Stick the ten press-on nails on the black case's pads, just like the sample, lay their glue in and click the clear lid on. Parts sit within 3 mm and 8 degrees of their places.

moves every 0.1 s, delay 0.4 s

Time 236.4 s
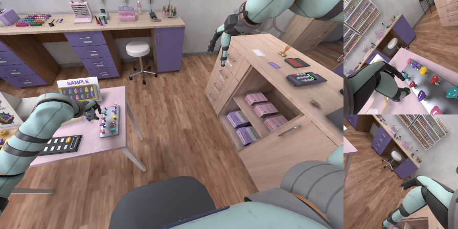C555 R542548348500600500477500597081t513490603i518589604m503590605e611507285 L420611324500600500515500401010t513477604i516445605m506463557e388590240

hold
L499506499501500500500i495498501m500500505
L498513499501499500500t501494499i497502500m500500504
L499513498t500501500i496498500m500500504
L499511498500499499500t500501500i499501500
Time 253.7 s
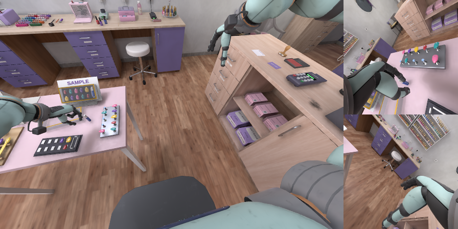C555 R542548348500600500477500597081t513490603i518589604m503590605e611507286 L401610317499600499467499406008t513476604i517448605m506463558e375575224

L521501520501473501500t499500500
L516501515501481501500
L511501509500490501500
L507501505
L504500502
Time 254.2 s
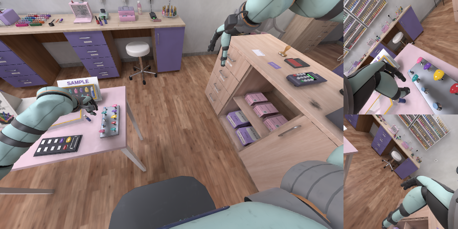C555 R542548348500600500477500597081t513490603i518589604m503590605e611507285 L415610330501600499529499404008t513476604i518448605m506463558e383582243

L501499500501500500500
hold
hold
L500506499t501502500i497497500m500500505
L500514499i495495500
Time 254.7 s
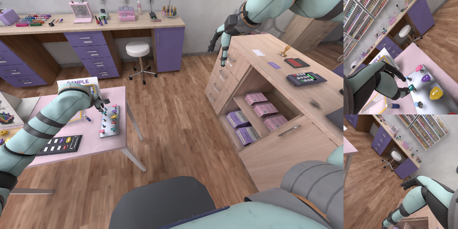C555 R542548348500600500477500597081t513490603i518589604m503590605e611507285 L419611335500600500542500409008t512476604i518448605m506463558e390584251

L500514499
L500510499500500499500
L501507499
L500504499
L500501499
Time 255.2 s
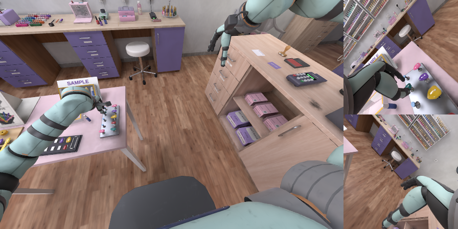C555 R542548348500600500477500597081t513490603i518589604m503590605e611507285 L419616335499600500542500409011t513477604i514445605m506463562e390586250

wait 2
Lt500496500i500504500
hold
Li500504500
Lt500497500i500504500
Lt500497500i500504500
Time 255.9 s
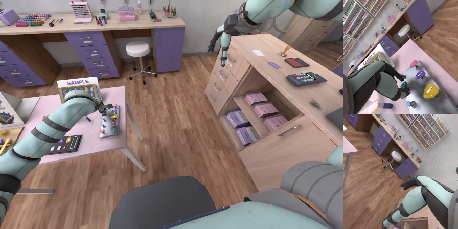C555 R542548348500600500477500597081t513490603i518589604m503590605e611507285 L419619335500600500542500409012t513477604i513443605m506463563e391587249

hold
Li500503499m500500499
Lt500498499m500500497
L500497499t500496499i500504499
L500494499m500500497
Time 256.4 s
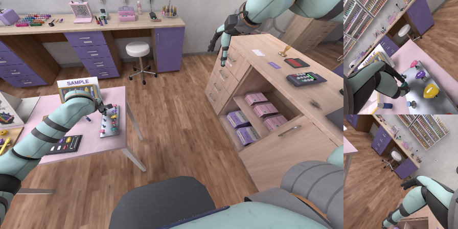C555 R542548348500600500477500597081t513490603i518589604m503590605e611507285 L419619335500600500542500409004t513473604i513449605m506463563e391587249

L500490498m500500497
L500485498
L500485499
Li501504499
hold
L500498499
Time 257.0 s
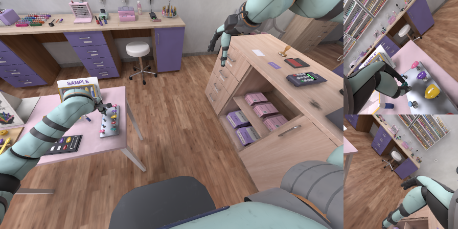C555 R542548348500600500477500597081t513490603i518589604m503590605e611507285 L419617335500600500542500409003t513472604i513450605m506463559e391586250

hold
L497496495500503500500
L492492489500510500500
L485490481500519500500
L479491473500528500500
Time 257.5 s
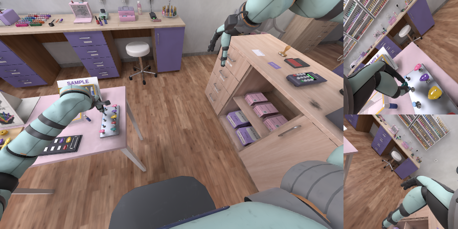C555 R542548348500600500477500597081t513490603i518589604m503590605e611507285 L419614335500600500542500409003t513472604i514450605m506463557e390585251

L477494469500533500500
L476496469500535500500
L476498469499535500500
L476498469499535500500e488486469
L476498470500535499500e493491475
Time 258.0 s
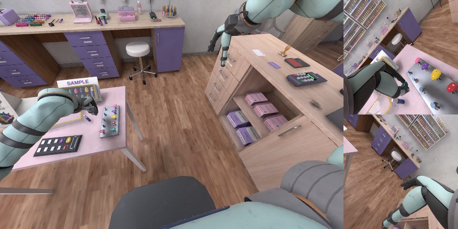C555 R542548348500600500477500597081t513490603i518589604m503590605e611507285 L413611327500600500516500401003t513472604i514450605m506463557e382581240

L476499469500536499500e495493480
L476499469500536500500e497494487
L476499469500536500500e498496493
L477502469499535500500
L478508470499534500500
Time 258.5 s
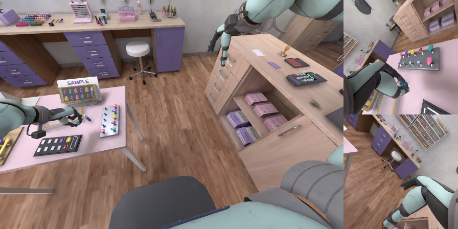C555 R542548348500600500477500597081t513490603i518589604m503590605e611507286 L401610311499600500452500412003t513472604i514450605m506463557e373572220

L482512475499531500500
L487513482499524500500t501496499i500503499
L491511488499515500500
L495508492499507500500
L498504495
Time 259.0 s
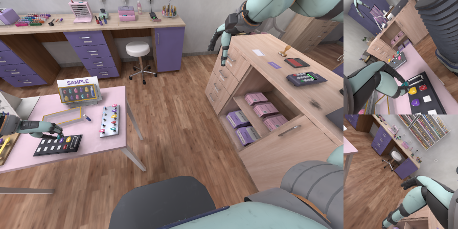C555 R542548348500600500477500597081t513490603i518589604m503590605e611507286 L388611294500600501408500460003t513472604i514450605m506463557e372569215

L500501497
hold
hold
hold
hold
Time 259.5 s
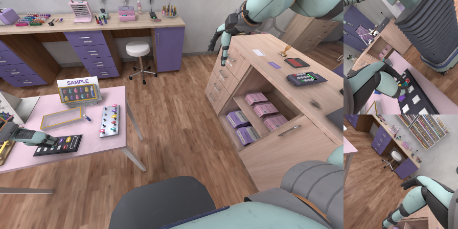C555 R542548348500600500477500597081t513490603i518589604m503590605e611507285 L383617288500600500401500484003t513472604i513450605m506463557e372570217

L500505499
L500511499
L500511499
L500508499
L500505499
L501502499
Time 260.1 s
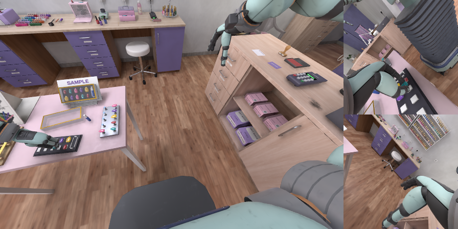C555 R542548348500600500477500597081t513490603i518589604m503590605e611507286 L383619288500600500401500484003t513472604i513450605m506463557e373571217

L501500499
hold
hold
Lt500502500i500499500
hold
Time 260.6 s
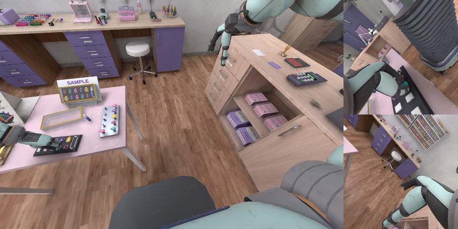C555 R542548348500600500477500597081t513490603i518589604m503590605e611507285 L383623288500600500401500484003t513472604i513450605m506463557e374574217

Li500499500
Lt500502500i500499500
Lt500501500
hold
Li501499500
hold
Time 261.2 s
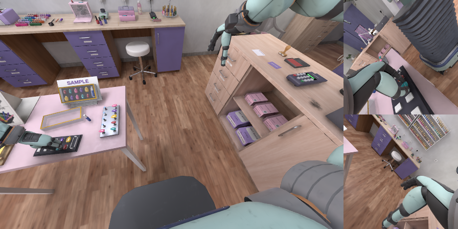C555 R542548348500600500477500597081t513490603i518589604m503590605e611507285 L383623288500600500401500484006t513474604i513449605m506463557e374574217

Li501499500
Li501499500
Li501499500
Li501499500
L501497499
L501491499
L501483499501499500500i501500500
L503479501501493500500
L507477502500485500500
L516477506500476500500
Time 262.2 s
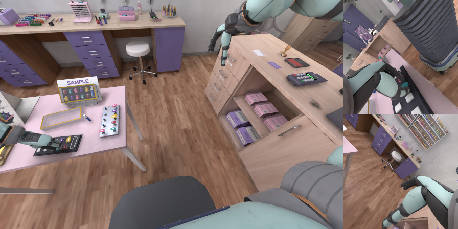C555 R542548348500600500477500597081t513490603i518589604m503590605e611507285 L383623288500600500401500484007t513475604i515447605m506463557e374574217

L524479510500468500500i501500500
L530486513500465500500e500497486
L534494515500464500500
L536498515501463500500
L536499515501463500500e500501506
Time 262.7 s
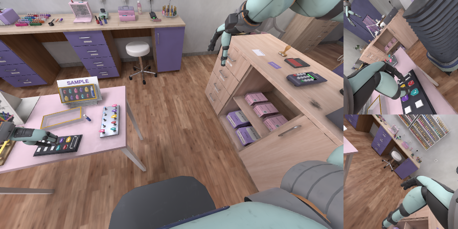C555 R542548348500600500477500597081t513490603i518589604m503590605e612507285 L386613290499600500407499463007t513475604i516447605m506463557e372568212

L537498515501464499500e502510515
L537498516501464499500e505519525
L536499516501464500500e510526535
L534500515501465500500e515529541
L528501512502471500500
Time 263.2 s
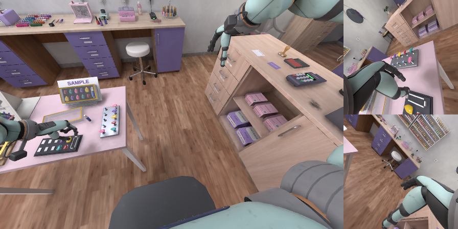C555 R542549348500600500477500597081t513490603i518589604m503590605e611508286 L404610298499600498451498413007t513475604i517447605m506463557e371566210

L522501509501480500500
L515501506501489499500
L509501503
L504500501
hold
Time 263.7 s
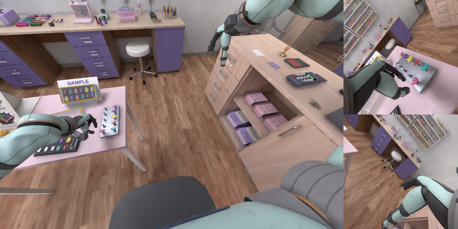C555 R542548348500600500477500597081t513490603i518589604m503590605e611507286 L421611306499600499508499400007t513475604i517447605m506463557e377579227

hold
L499506498t500504500i497497500m499500505
L498513497i496496500
L498513498500501500500
L499511498i498498500
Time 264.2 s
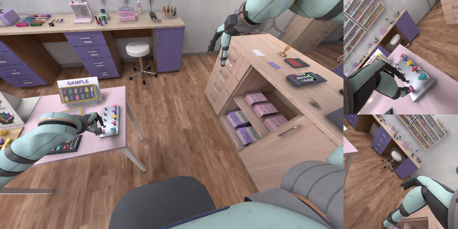C555 R542548348500600500477500597081t513490603i518589604m503590605e611507286 L426612309500600500522500402007t513475604i517447605m506463557e380582233

L500507499
L500504499
hold
hold
hold
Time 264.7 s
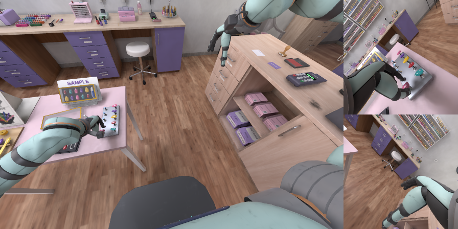C555 R542548348500600500477500597081t513490603i518589604m503590605e611507286 L426618308500600500521500402013t513479604i513443605m505463562e381585230

Lt500495500i500505500
hold
Li500505500
L500499499t500496500i500504500
Lt499500500i500502499
Lt500498499i500504498m500500498
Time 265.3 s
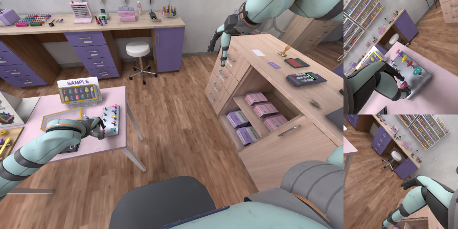C555 R542548348500600500477500597081t513490603i518589604m503590605e611507286 L426619308500600500521500402012t513478604i513444605m505463562e381585230

Lm500500497
Lt500497499i500504499
L500497499m500500497
L500494499
L500489499
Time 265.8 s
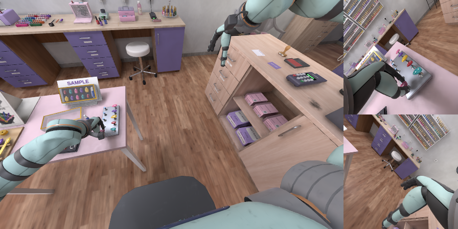C555 R542548348500600500477500597081t513490603i518589604m503590605e611507286 L426619308500600500521500402005t513473604i513449605m505463562e381585230

L500485499
L500486500
L500492500
L500497499
hold
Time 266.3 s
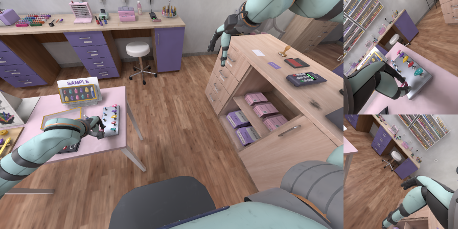C555 R542548348500600500477500597081t513490603i518589604m503590605e611507286 L426617308500600500521500402005t512474604i513450605m505463558e381584230

hold
L492494495500507500500
L482490491499516500500
L472490487499525500500
L466493484500532500500
L463495483501535500500e487467463
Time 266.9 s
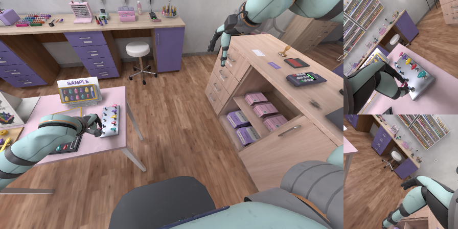C555 R542548348500600500477500597081t513490603i518589604m503590605e611507286 L426614308500600500521500402005t512474604i513450605m505463558e380583231

L462497484500536500500e492474472
L462498485500536500500e496483483
L463498485500536500500e499494491
L463498484500536500500
L464500483500537500500
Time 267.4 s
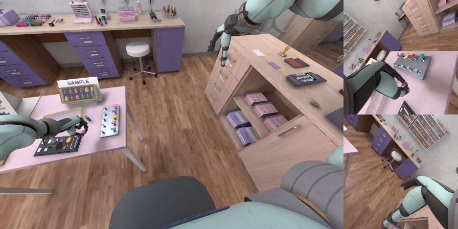C555 R542548348500600500477500597081t513490603i518589604m503590605e611508286 L411610302500600499473499404005t512474604i513450605m505463558e371566214

L466504483500537500500
L468510484500535500500
L476513488500529501500
L484514492499521501500
L491511494499512501500
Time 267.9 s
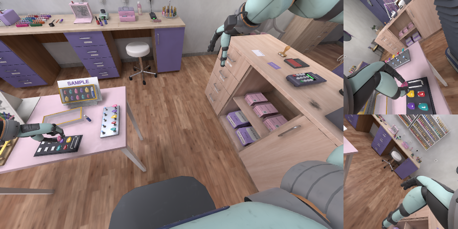C555 R542549348500600500477500597081t513490603i518589604m503590605e611508286 L389610293500600500419500442005t512474604i513450605m505463558e370563209

L495507496
L498503497
hold
hold
hold
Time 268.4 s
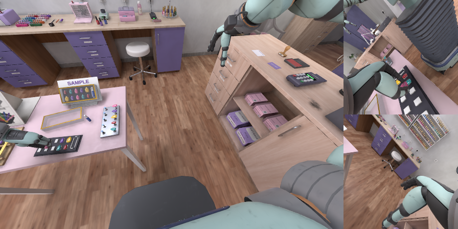C555 R542549348500600500477500597081t513490603i518589604m503590605e611508286 L377617288501600501401501483005t512474604i513450605m505463558e371567217

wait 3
L501498500
Lt501496500i500502500
L501499499
hold
L501499499t501496499i501504499
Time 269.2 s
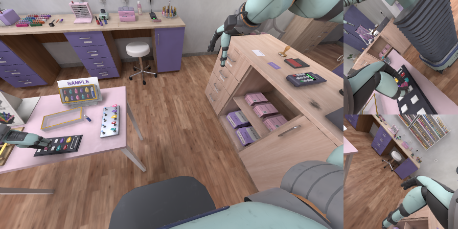C555 R542549348500600500477500597081t513490603i518589604m503590605e611508286 L376618287500600500401500484005t512474604i513450605m505463558e371567217

L501505499
L501511499
L501510500
L501507500
L501504499
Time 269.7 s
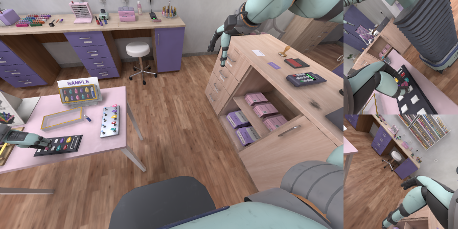C555 R542549348500600500477500597081t513490603i518589604m503590605e611508286 L377618287500600500401500484004t513473604i513449605m505463558e372567217

L501502498
L501500499
hold
hold
hold
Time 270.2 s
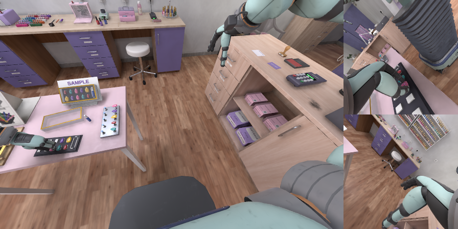C555 R542549348500600500477500597081t513490603i518589604m503590605e611507286 L377623288500600500401500484004t513472604i514449605m505463558e373570218

Lt500502500i500499500
hold
hold
Lt500501500i499499500
Lt500501500
hold
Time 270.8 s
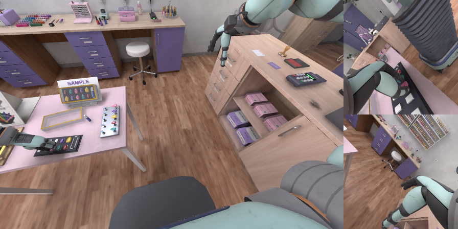C555 R542549348500600500477500597081t513490603i518589604m503590605e611508286 L377624288500600500401500484005t513474604i514449605m505463558e373571218

Lt499501500i500499500
hold
hold
L500491499i501499500
L501482499500499500500
L504475502500493500500i501499500
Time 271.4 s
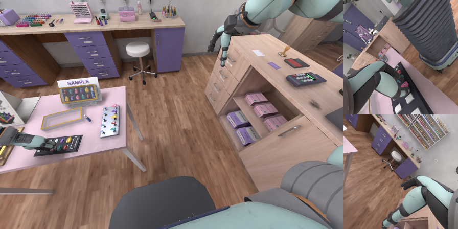C555 R542549348500600500477500597081t513490603i518589604m503590605e611508286 L377624288500600500401500484007t513475604i513448605m505463558e373571218

L508472508500485500500
L518475519500476500500
L528482530500469500500i501500500
L533490536500465500500
L535496538501464500500
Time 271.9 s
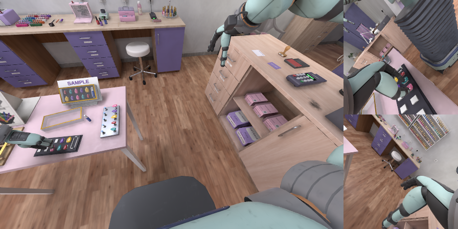C555 R542549348500600500477500597081t513490603i518589604m503590605e611507286 L377618288500600500402500479008t512476604i514447605m505463558e371567216

L536499539501464500500i501500500
L536499539501464500500e505509525
L536498538502464500500e508513531
L537498539502464500500i501500500e512516539
L537498539501464500500e518519547
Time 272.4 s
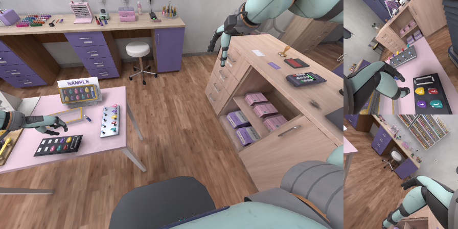C555 R542549348500600500477500597081t513490603i518589604m503590605e611508286 L391610304499600499429498430008t512476604i515447605m505463558e371565218

L536498539501464500500e526520552
L535498540501465501500i501500500e533519555
L535498538501466501500
L530500531502472501500
L523501523502480501500
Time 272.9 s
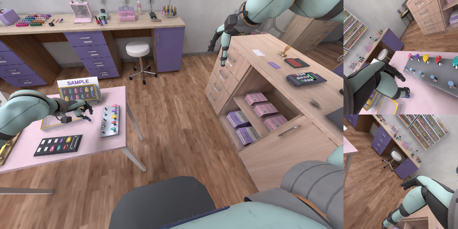C555 R542548348500600500477500597081t513490603i518589604m503590605e611507286 L410610325500600498488498401008t512476604i517447605m505463558e376571236

L515502515501489501500
L509501509
hold
L501499500
hold
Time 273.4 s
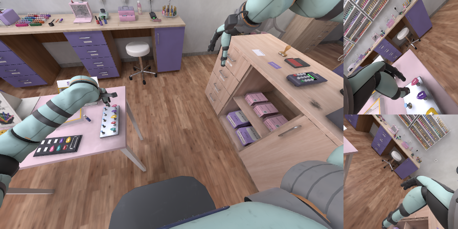C555 R542548348500600500477500597081t513490603i518589604m503590605e611507285 L426611344501600500542499409008t512476604i518447605m505463558e393578261

hold
hold
hold
L499499498
L498499498
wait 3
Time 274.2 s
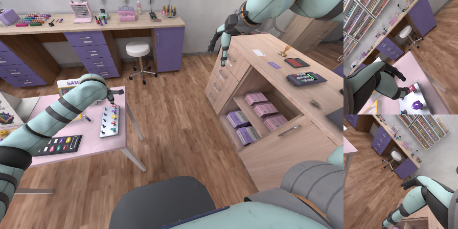C555 R542548348500600500477500597081t513490603i518589604m503590605e611507285 L429611347500600500545500411008t512476604i518447605m505463558e397578264

L502506499500501500500t501503500i496496500m500500504
L503514499
L502514499500501500500m500500504
L501510499500501500500t500501500i498499500
L500507499
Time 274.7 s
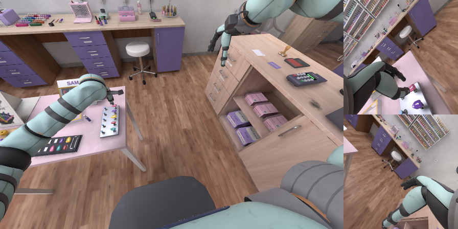C555 R542548348500600500477500597081t513490603i518589604m503590605e611507285 L428612346500600500544500410008t512476604i517447605m505463558e396578264

L500504499
L500501499
hold
hold
Lt500495500i500505500
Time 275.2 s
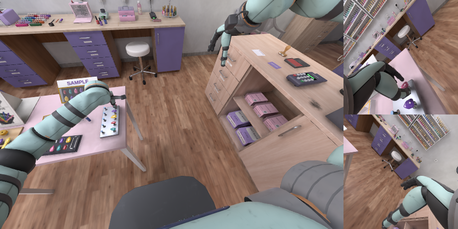C555 R542548348500600500477500597081t513490603i518589604m503590605e611507285 L429619347500600500543500410013t513478604i513443605m505463562e398581263

hold
Lt500495500i500506500
Lt500496500i500504500
Lt500497499i500504499m500500499
Lm500500497
L500498499t500496499i501505499
L500495499m500500497
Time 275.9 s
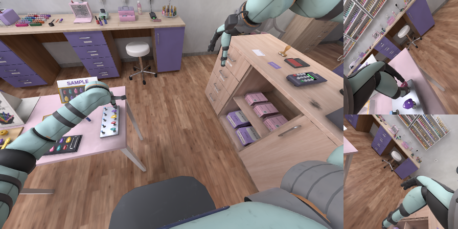C555 R542548348500600500477500597081t513490603i518589604m503590605e611507285 L429619347500600500543500410007t513474604i513447606m505463562e398582263

L500489498t500495499
L500484498m500500498
L500485499
hold
hold
